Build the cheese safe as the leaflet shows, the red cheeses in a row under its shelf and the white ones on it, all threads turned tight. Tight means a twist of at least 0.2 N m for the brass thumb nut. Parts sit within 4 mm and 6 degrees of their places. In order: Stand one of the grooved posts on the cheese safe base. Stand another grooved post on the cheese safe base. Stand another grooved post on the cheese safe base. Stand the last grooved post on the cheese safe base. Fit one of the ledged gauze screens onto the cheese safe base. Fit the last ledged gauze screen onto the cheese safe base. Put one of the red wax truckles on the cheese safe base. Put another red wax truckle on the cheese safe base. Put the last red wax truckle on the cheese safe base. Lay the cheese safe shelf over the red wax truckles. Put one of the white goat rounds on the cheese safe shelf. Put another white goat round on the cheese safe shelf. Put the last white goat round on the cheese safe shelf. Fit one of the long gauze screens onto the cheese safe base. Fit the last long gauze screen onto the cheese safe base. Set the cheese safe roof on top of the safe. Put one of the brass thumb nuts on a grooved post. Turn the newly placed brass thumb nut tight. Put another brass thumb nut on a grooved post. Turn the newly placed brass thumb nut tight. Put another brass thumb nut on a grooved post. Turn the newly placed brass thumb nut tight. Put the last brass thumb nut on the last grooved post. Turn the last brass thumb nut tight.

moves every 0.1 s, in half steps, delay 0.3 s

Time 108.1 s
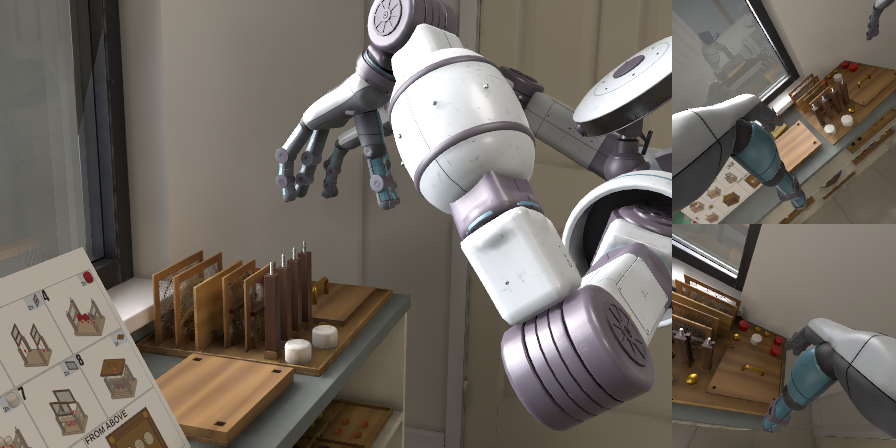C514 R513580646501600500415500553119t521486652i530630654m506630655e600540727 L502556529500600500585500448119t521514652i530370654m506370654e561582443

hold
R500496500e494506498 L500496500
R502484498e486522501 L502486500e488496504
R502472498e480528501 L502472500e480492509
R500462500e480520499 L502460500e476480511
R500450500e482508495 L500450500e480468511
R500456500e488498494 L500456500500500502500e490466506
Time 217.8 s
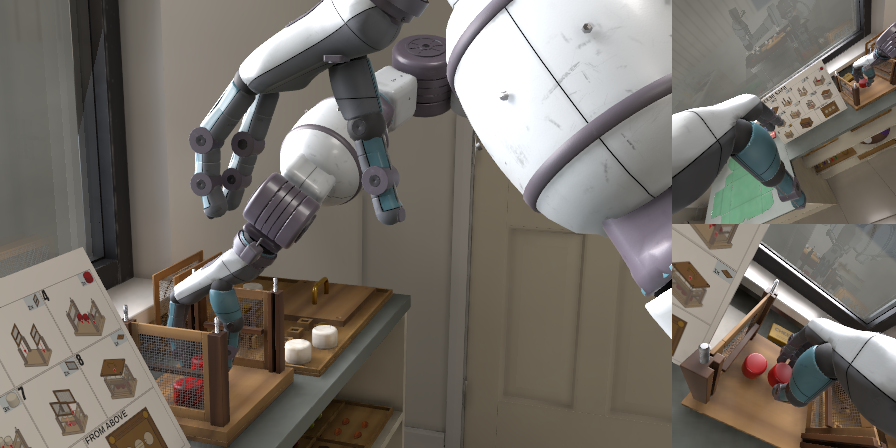C514 R454621538502600499406502533035t522530654i534586655m509585655e539522619 L494536415500600500595500468119t521514652i530370654m506370654e576562353

R500528500
R498518501t501505499i499497500m500498500
R498510501t500502500i500499500m500499500
R500504500502500499500t500499500i500501500m500501500
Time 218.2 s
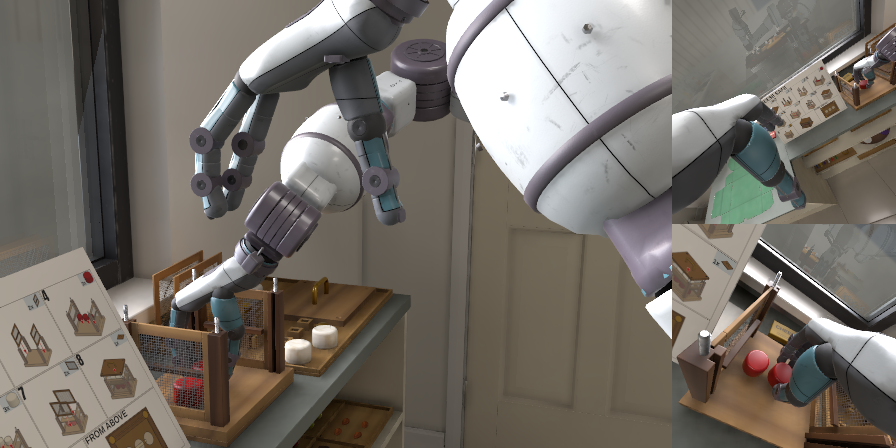C514 R454625538501600499406502534035t522530654i534586655m509585655e538525619 L494536415500600500595500468119t521514652i530370654m506370654e576562353

R500504500
Ri500501500m500502500
Rt500499500i500501500m500502500
Rt500497500i500504500m500504500
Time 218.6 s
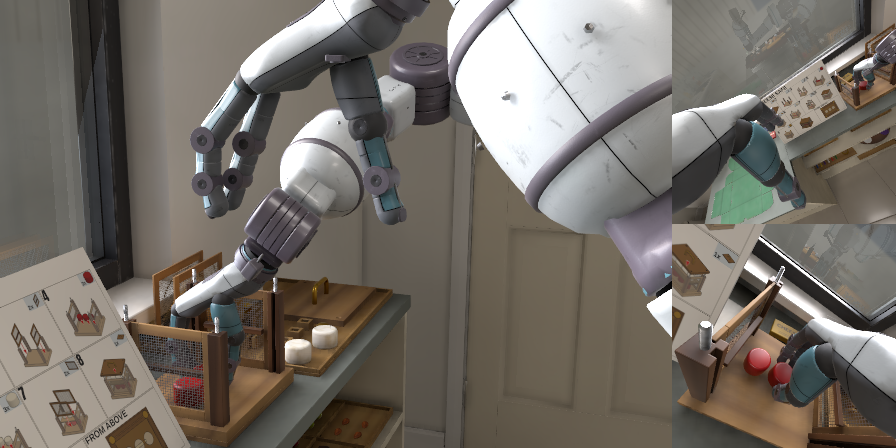C514 R454626538501600500406501534037t521529654i534587655m509586655e538525619 L495536415500600500595500468119t521514652i530370654m506370654e576562353

Rt500493500i500507500m500506500
Rt500493500m500507500
Ri499503500
Rt500499500
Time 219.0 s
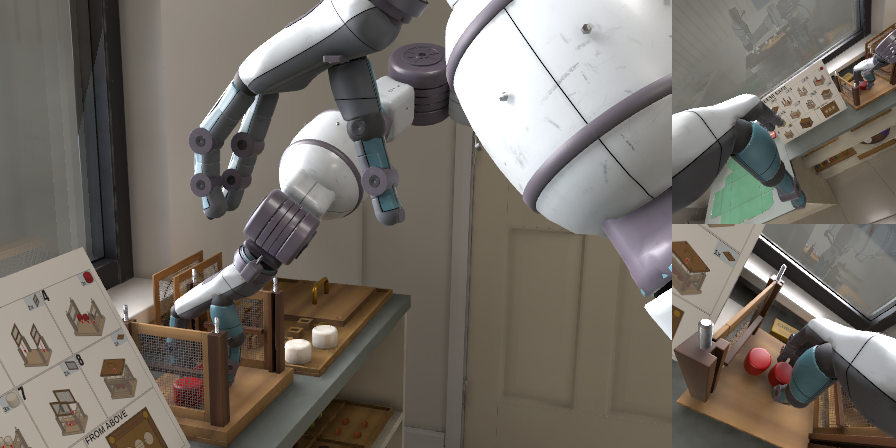C514 R454626538502600500406501534044t521526654i534591655m509590655e538526619 L494536415500600500595500468119t521514652i530370654m506370654e576562353

Rt500500499m500500499
hold
hold
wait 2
R500480500e503482501
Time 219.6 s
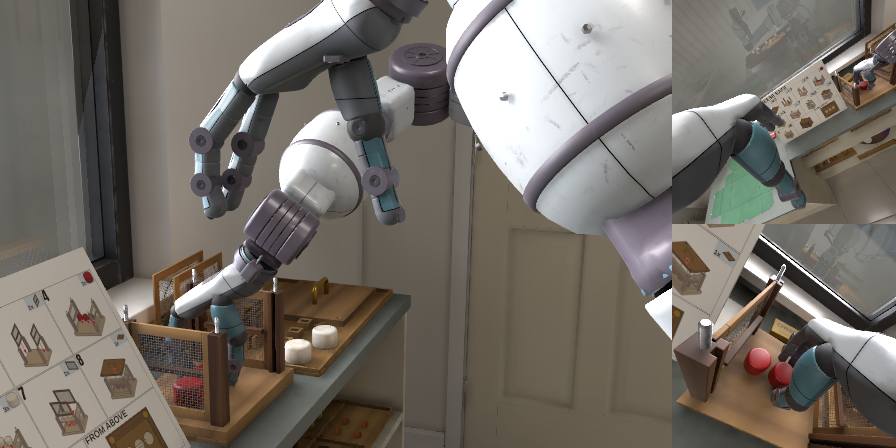C514 R454626538502600500406501534052t521522653i533594655m509594654e538526619 L494536415500600500595500468119t521514652i530370654m506370654e576562353

R500458500e508472503
R500436500500502500500e510462504 Le502498499
R501428502500504500500e513460505
R499408509500508500500e519450510
R498392520497510499500e525442514
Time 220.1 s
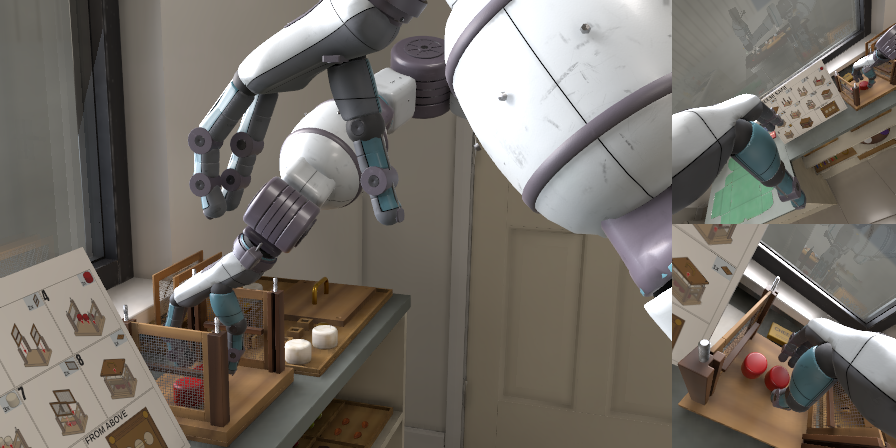C514 R454620538501600500406501534052t521521653i533594655m509594654e539522619 L494536415500600500595500468119t521514652i530370654m506370654e576562353

R494388539497512499500e533440523
R494400559499514498500i500499499e537452532
R492416581499514498500t500501500e541462542
R489436600497516499500e542476550
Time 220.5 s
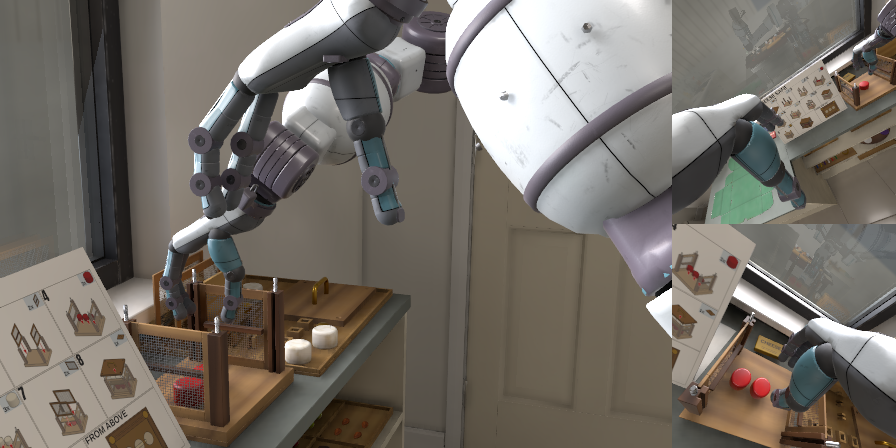C514 R454597543501600499409502541052t521521653i533594655m509594654e545509622 L494536415500600500595500468119t521514652i530370654m506370654e576562352

R487458611497516499500e542490554
R487478617497516499500m500499500e539500553
R486490620500518500500t500503500e538504551
R486496620500518500500t500501500e534508547
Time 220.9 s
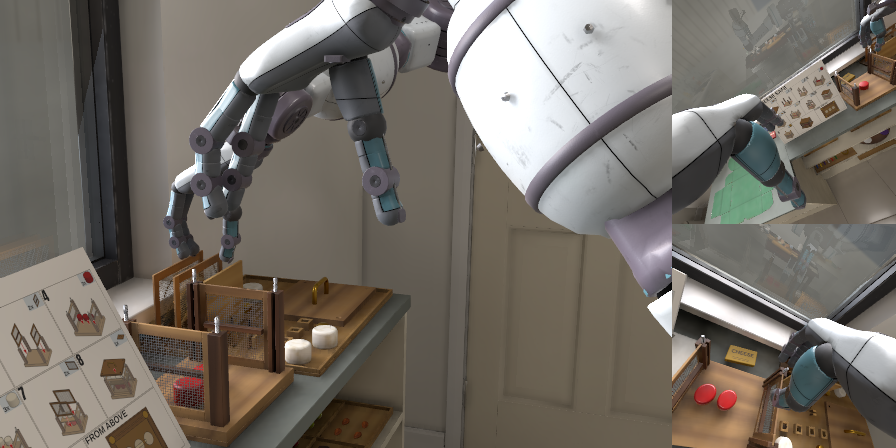C514 R452583560502600497413503550051t521522653i533593654m509594654e551504630 L494536415500600500595500468119t521514652i530370654m506370654e576562352

R486500620498518501500t500503500e533512545
R487502622498518501500t500499500e532512541
R487500622498518501500t500501500e530512537
R488500619500518500500t500499500e526514533
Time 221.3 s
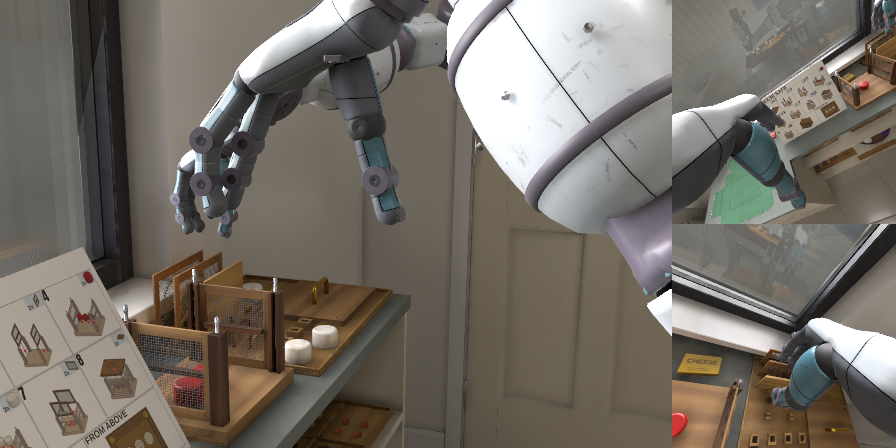C514 R449581585502600496421504561049t521524653i533593654m509593654e559504641 L494536415500600500595500468119t521514652i530370654m506370654e577562352

R488512619500518500500e521522530
R487520616498518501500m500499500e518524527
R487540611498518501500t500502500e512530523
R489560601498516501500t500504500i500499501m500499500e503536518
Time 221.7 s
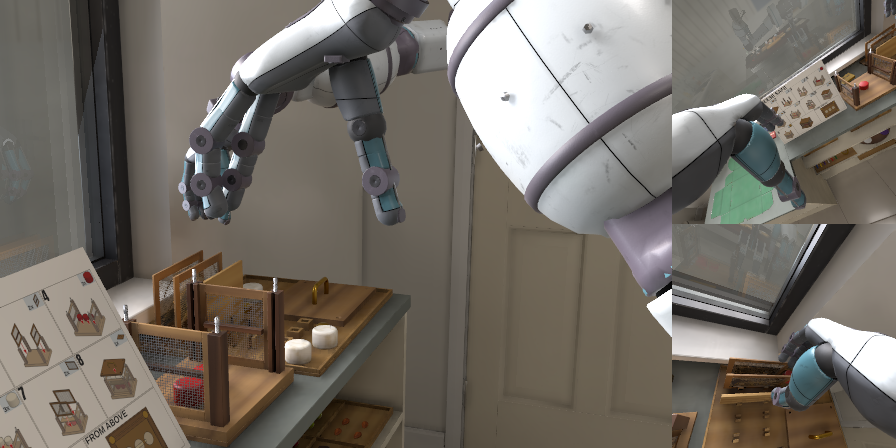C514 R446582614501600494431505572049t521524653i533593654m509593654e567509651 L494536415500600500595500468119t521514652i530370654m506370654e576562352

R492580585500516500500t500499500i500501500m500501500e500544515
R492596566501514502500t500503500i500499500m500499500e494550511
R494608539501512502500t500498500i500499500e486550503
R498610520498512501500e482550499
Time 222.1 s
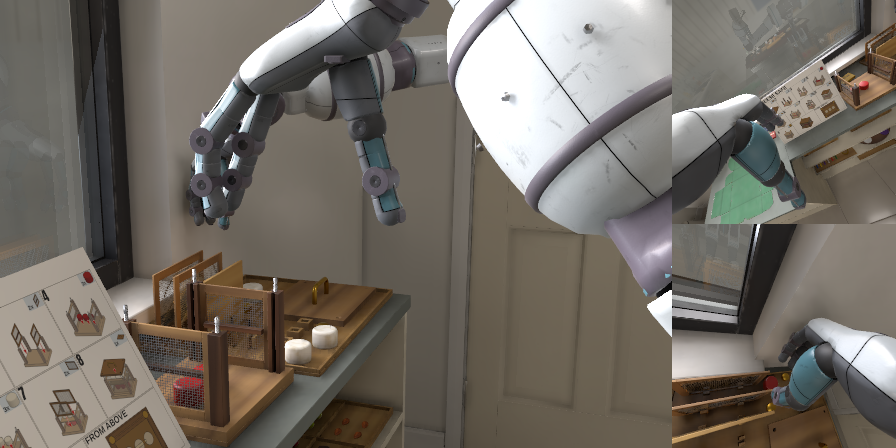C514 R444591634501600492439507579047t521526653i533593654m509592654e569514654 L494536415500600500595500468119t521514652i530370654m506370654e576562352

R499596509500510500500e485542495
R499574503501506502500e485536495
R500540500e492516497
R500514500e497506499
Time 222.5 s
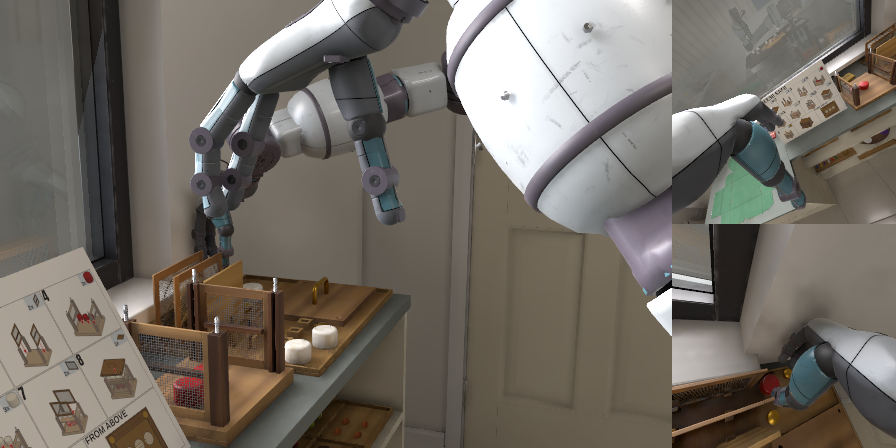C514 R443614642500600491447508584047t521524653i533592655m509591654e566525655 L494536415500600500595500468119t521514652i530370654m506370654e577562352

hold
hold
R500500500500502500500
hold
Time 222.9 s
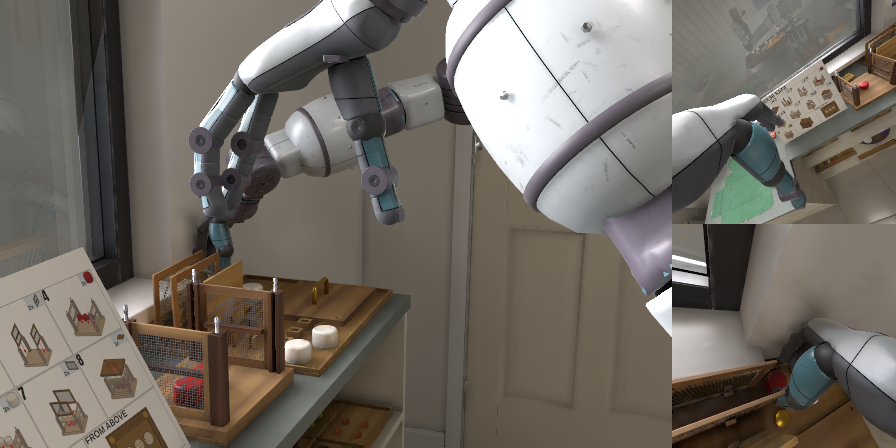C514 R443622642499600491448507585048t521524653i533592655m509591654e564530655 L494536415500600500595500468119t521514652i530370654m506370654e576562352

hold
R500516500
R501532502
R501542502
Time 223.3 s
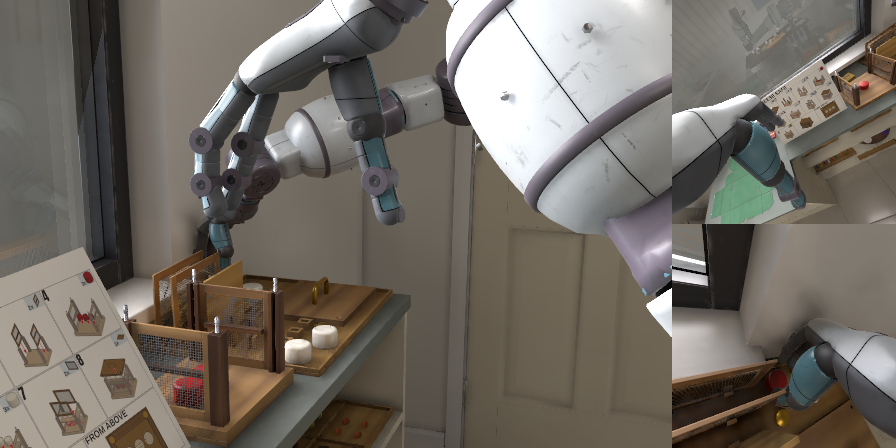C514 R443622642499600491449507586048t521524653i533592655m509591654e564530655 L494536415500600500595500468119t521514652i530370654m506370654e576562352

R498538501
R500526500
hold
hold
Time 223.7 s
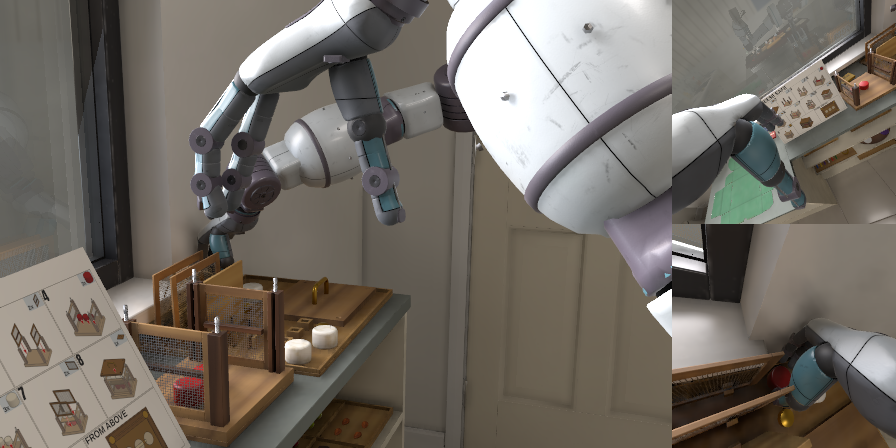C514 R443628643499600491449507586048t521524653i533592655m509591654e563533654 L494536415500600500595500468119t521514652i530370654m506370654e576562352

Rt500501500i500499500m500499500
Rt500504500i500495500m500496500
hold
Rt500504500i500495500m500496500
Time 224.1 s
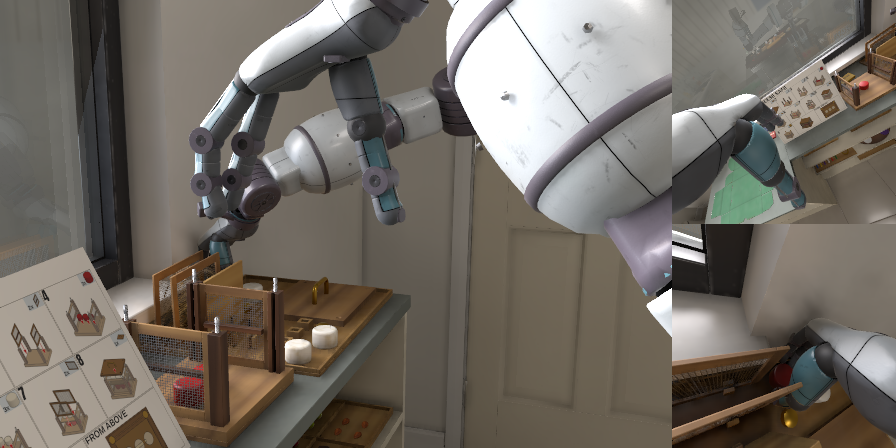C514 R443630643499600491449507586047t521524653i533592655m509591654e563535654 L494536415500600500595500468119t521514652i530370654m506370654e576562352

Rt500504500i500495500m500496500
Ri500495500m500496500
Rt500499500i501500500m500496500
Rt500502500i500499500m500501500
Rt500505499i500499499m500500499
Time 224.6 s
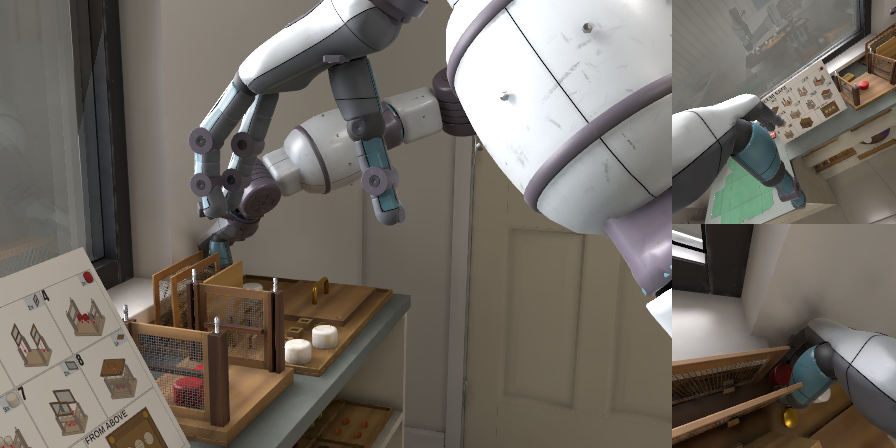C514 R443630643499600491449507586038t521528653i533586655m509586654e563535654 L494536415500600500595500468119t521514652i530370654m506370654e576562352

R500494500
R500488500i500498500m500499500
R500478500m500498500e499484498
R500474500i499497500
R499480498
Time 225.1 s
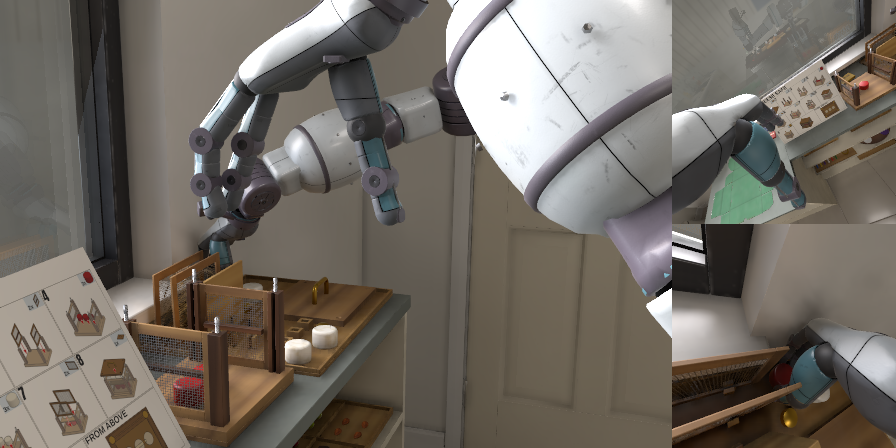C514 R443629643499600491449507586037t521529653i534586654m509586654e563534655 L494536415500600500595500468119t521514652i530370654m506370654e576562352

R502494499
Ri500497499
Rt501504500
hold
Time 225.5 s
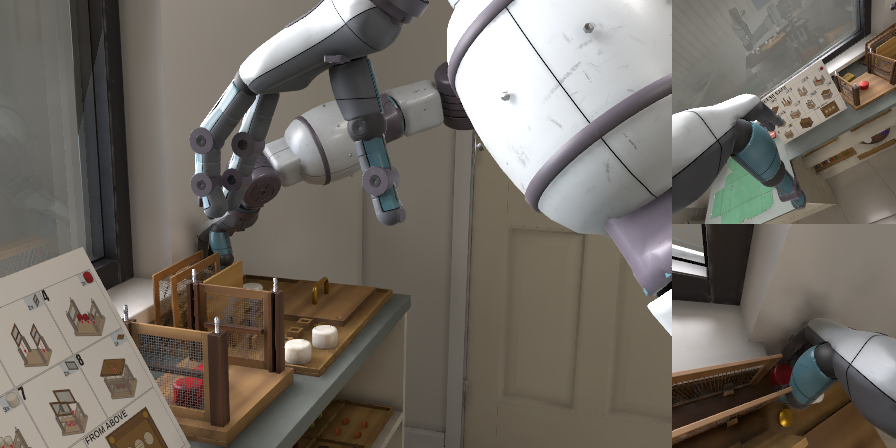C514 R443625642499600491449507586037t521529653i533586655m509586654e564532654 L494536415500600500595500468119t521514652i530370654m506370654e577562352

hold
R502490504
R504480509
R509466516
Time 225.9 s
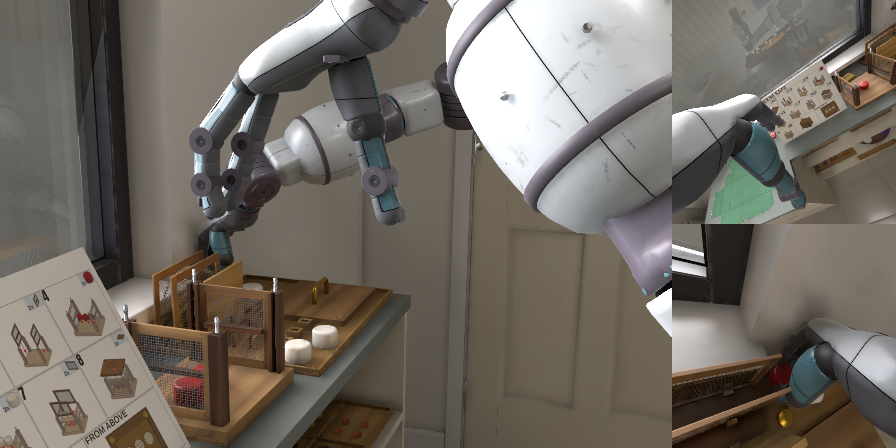C514 R443625643499600491449507586037t521528653i534585655m509586654e564532655 L494536415500600500595500468119t521514652i530370654m506370654e577562352

R512454519t500505499
R507440512e516468508
R503430503e512464502
R499408498e513456499
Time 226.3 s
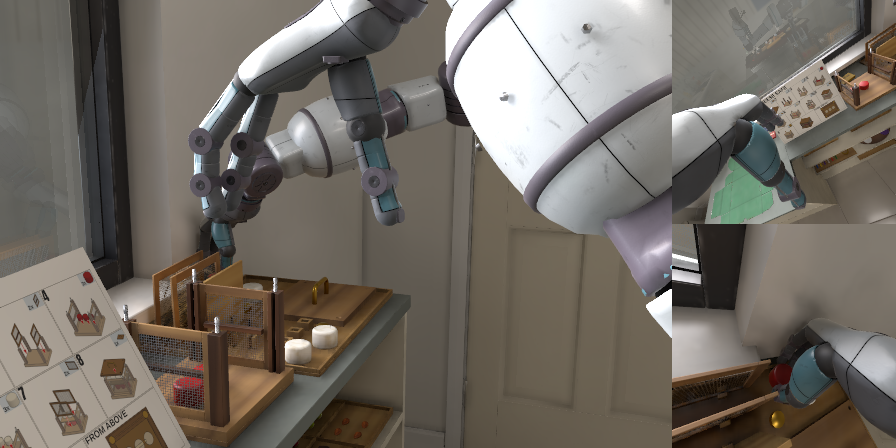C514 R444619646499600491449507586037t521528653i534585655m509586654e567529657 L494536415500600500595500468119t521514652i530370654m506370654e576562352

R500394496e514452498
R502384480e510448494
R508394456e506450489
R511426422499498498500e496454480
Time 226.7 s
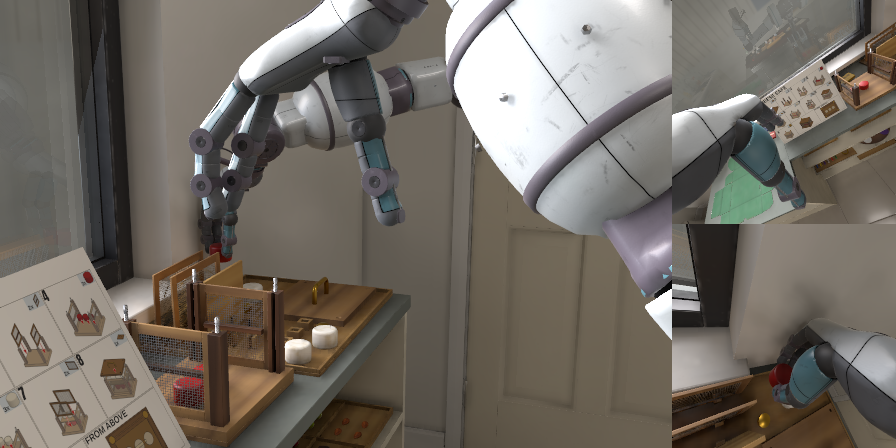C514 R445604646499600491449507586036t521529653i534585655m509586654e569523657 L494536415500600500595500468119t521514652i530370654m506370654e576562353

R513456395e488466477
R514484382499500498500e477476470
R516496379e474480467
R516502379499496498500e470482465
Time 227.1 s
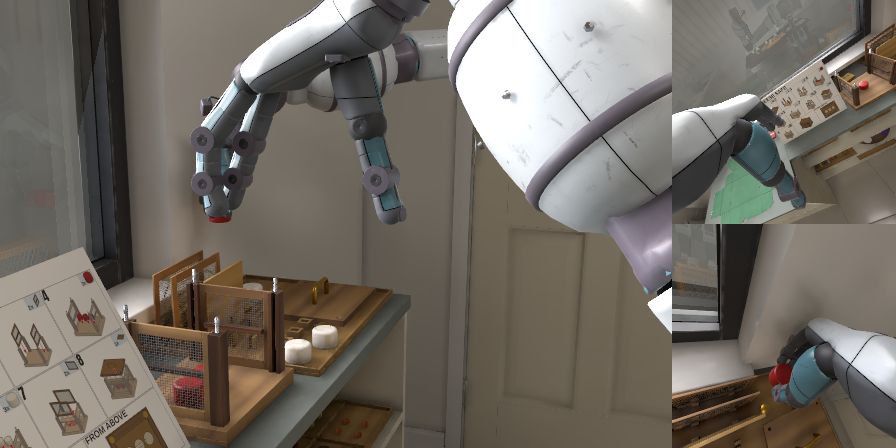C514 R447584634498600491448507585036t521529653i534585655m509586654e571512655 L495536415500600500595500468119t521514652i530370654m506370654e577562353

R517500378499490498500e470486465
R517498378501480497500e473486466
R517500378501470497500e476488469
R516498379501462497500e477490470
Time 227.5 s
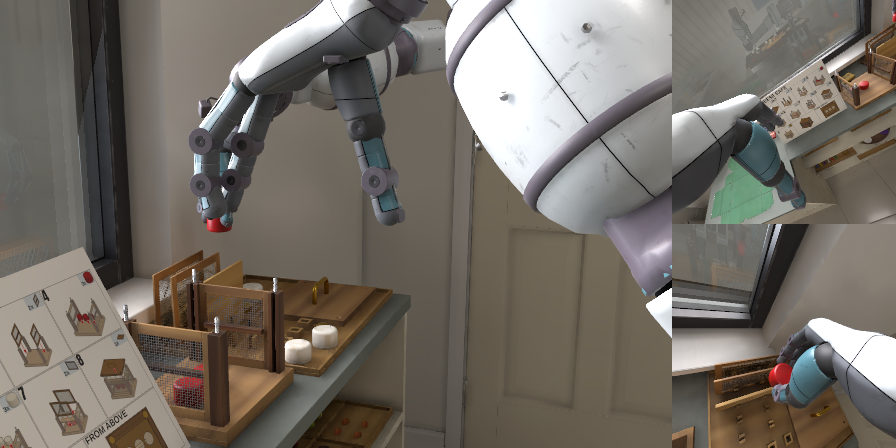C514 R451583605499600491446507584036t521529653i534585655m509586654e564506647 L494536415500600500595500468119t521514652i530370654m506370654e576562352

R516502379501458497500e478494472
R516502379502456499500e477496470
R516508381502454499500e474500467
R515528388502454499500e473510472
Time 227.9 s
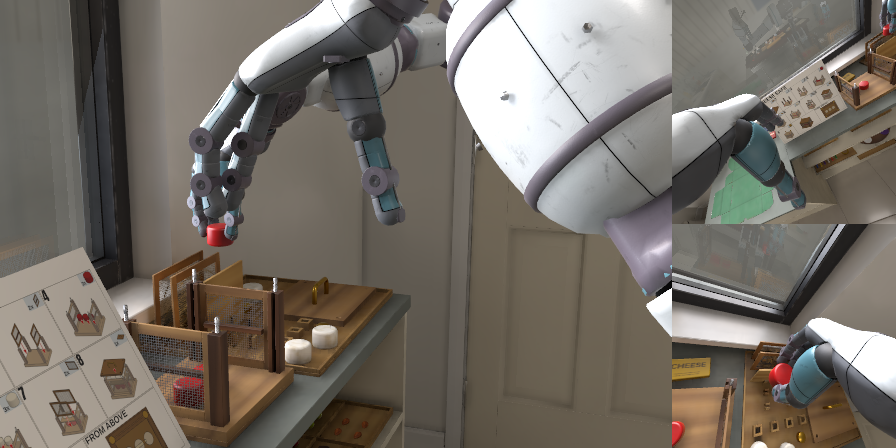C514 R454582582503600493429507570036t521529653i534585655m509586654e560504641 L494536415500600500595500468119t521514652i530370654m506370654e576562352

R513552400502454499500e471524477
R508586434502456499500e473548492
R503608464502458499500e481558506
R501618491500466500500e486566514
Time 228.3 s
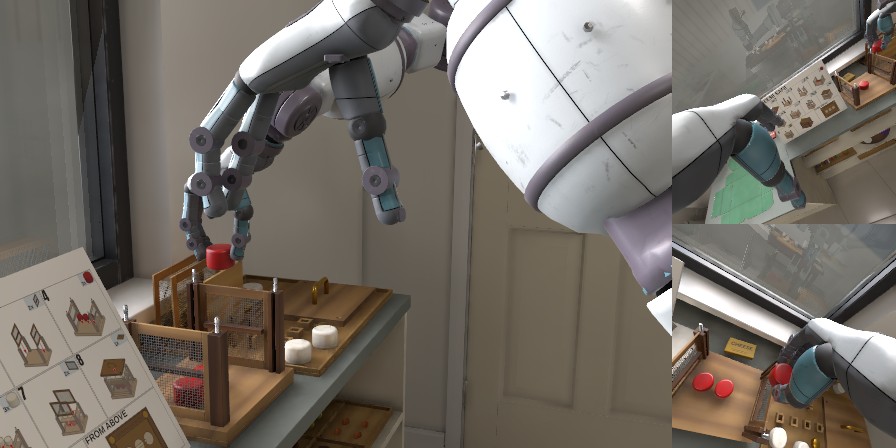C514 R458588555505600498408506539036t521529653i534585655m509586654e553506633 L494536415500600500595500468119t521514652i530370654m506370654e576562352

R500610500498472501500e492562516
R502588504498484501500
R502564504500494500500
R499534503
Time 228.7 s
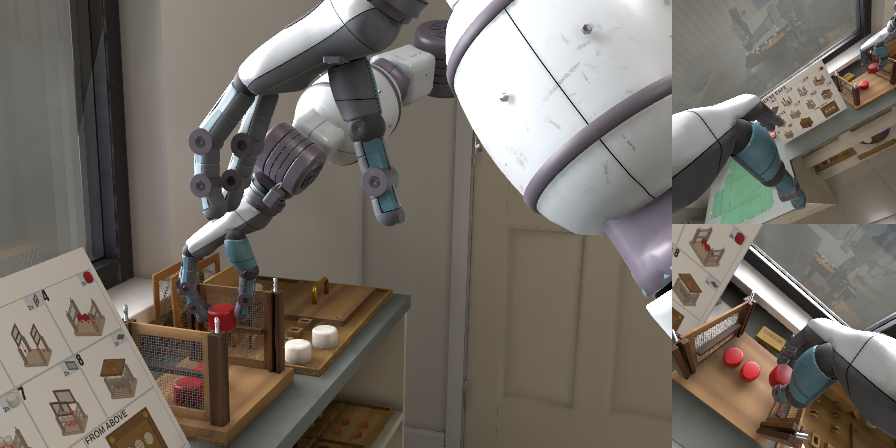C514 R458609550506600500401506515036t521529653i534585654m509586654e549515633 L494536415500600500595500468119t521514652i530370654m506370654e576562352

R498512501
hold
hold
hold
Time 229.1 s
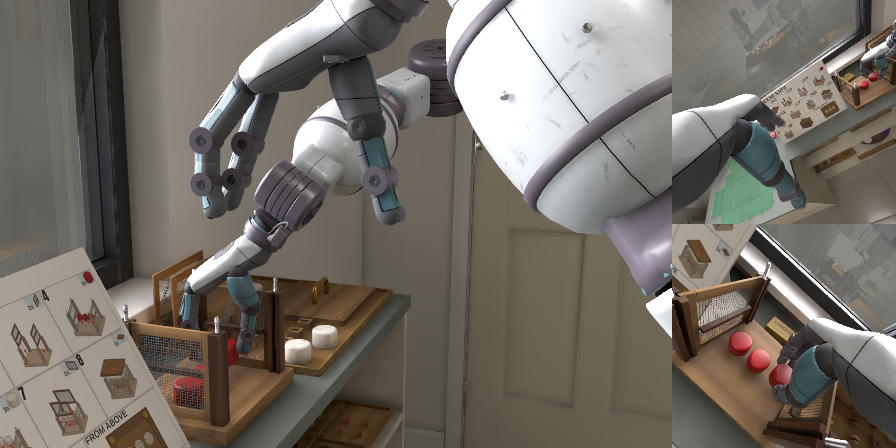C514 R458620550506600501401506510036t521529653i534585654m509586654e548524634 L494536415500600500595500468119t521514652i530370654m506370654e576562352

R500514500
R498526501501500502500
R498528501
R498518501t501503500i500498500e496504495
Rt500501500i500499500m500499500
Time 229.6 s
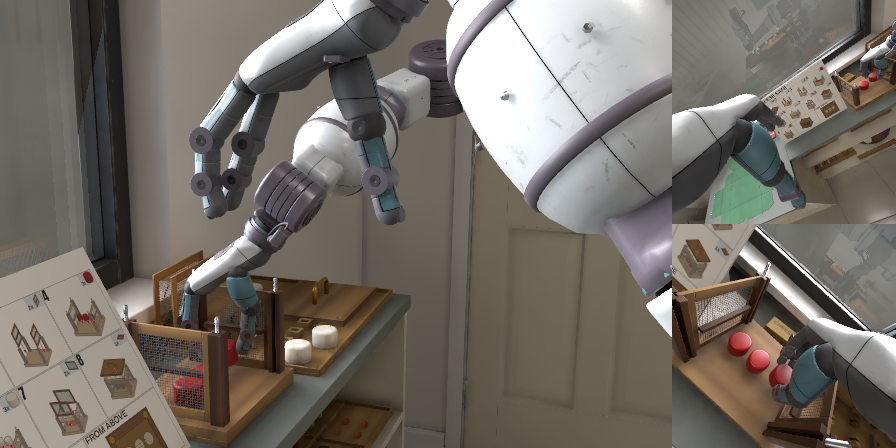C514 R458621550506600500401506510036t521529653i534585654m509586654e548524634 L494536415500600500595500468119t521514652i530370654m506370654e576562352

Rt500499500i500501500m500501500
hold
R500502500t500499500i500502500m500502500
Rt500499500
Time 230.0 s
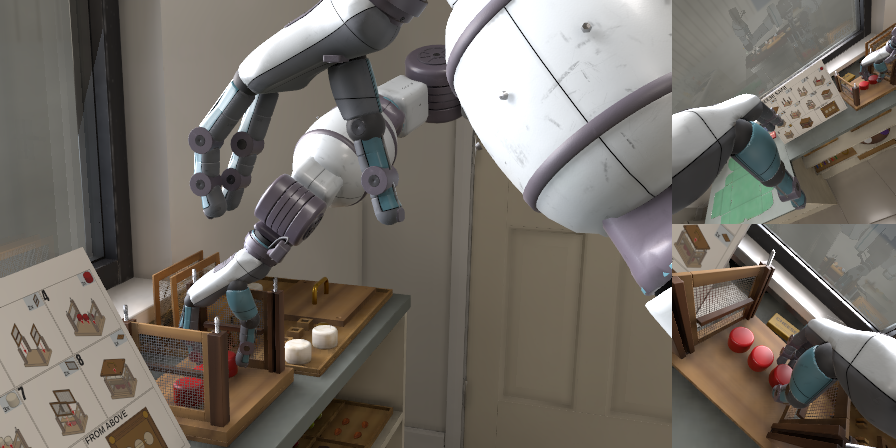C514 R458625550505600501401505510037t521528653i534585655m509586654e547526634 L494536415500600500595500468119t521514652i530370654m506370654e576562353

Rt500497500i500504500m500503500
Rt500495500i500506500m500505500
Rt500496500m500505500
hold
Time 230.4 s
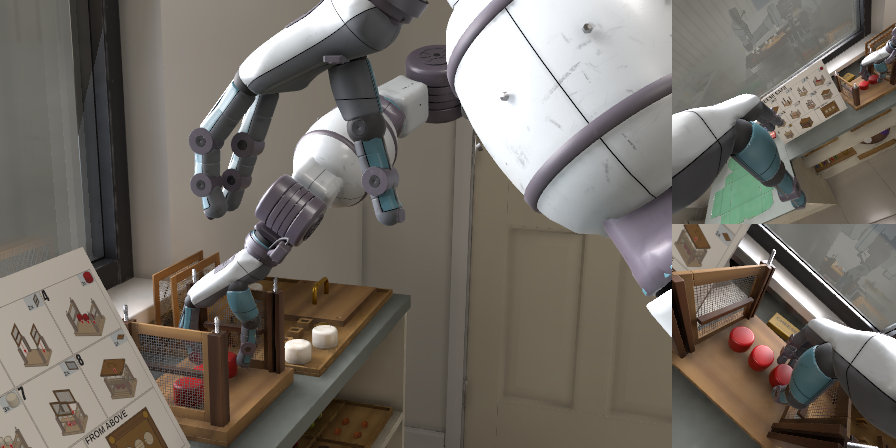C514 R458625550505600501401505510040t521527653i534587655m509588654e547526634 L494536415500600500595500468119t521514652i530370654m506370654e576562352

hold
hold
hold
hold
